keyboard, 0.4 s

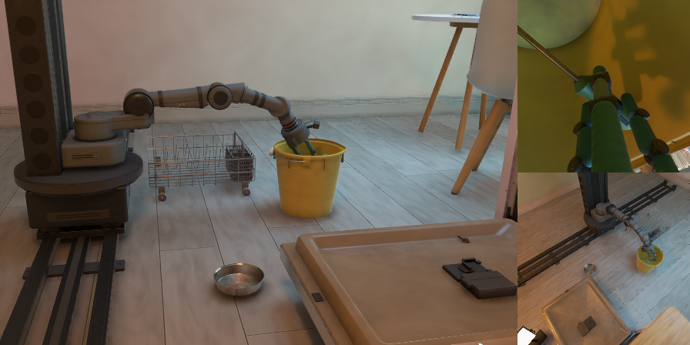R 235 625 2057, 51 83 23, -55 11 83, 42. Base. Camera 808, 0 31 95, 100 -1 0

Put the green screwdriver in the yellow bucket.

> a1 f31 s1 x9
